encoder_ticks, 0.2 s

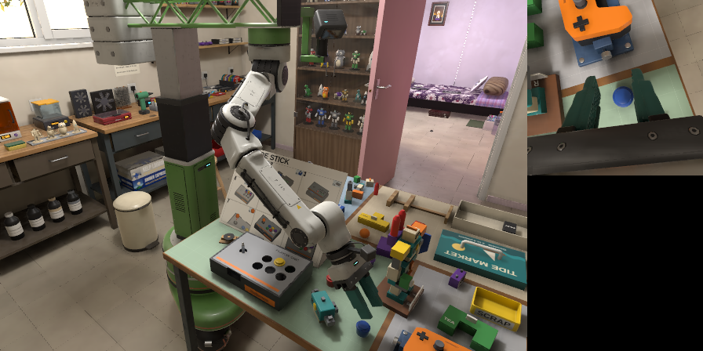R joints 81 81 -122 66 -88 18 4, 836 -428 88, 62 -16 -77, -26 -97 0, 39. Torso joints 513. Base. Camera 903 -1016 686, -46 78 -43, 86 50 -1
2964,2971,665,2797,1048,2251,2088,39,513,0,0,2048

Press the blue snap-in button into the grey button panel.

2963,2973,660,2800,1040,2247,2101,39,512,0,0,2048
